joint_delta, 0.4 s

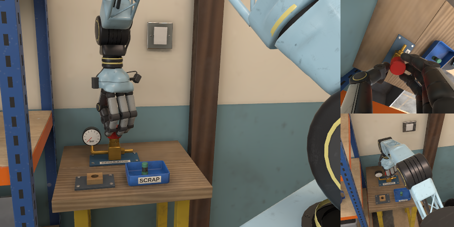R joints 3 43 -11 86 11 53 161, 800 -121 109, -1 0 -100, -100 -1 1, 37, tips 0 -30 176, 30 17 178, 0 30 180, -30 17 178. Torso joints 478. Camera -7 375 398, 72 -65 -25, -66 -75 3

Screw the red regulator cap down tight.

R510488514497484510436503t500500499i500502500m500503500r500502500
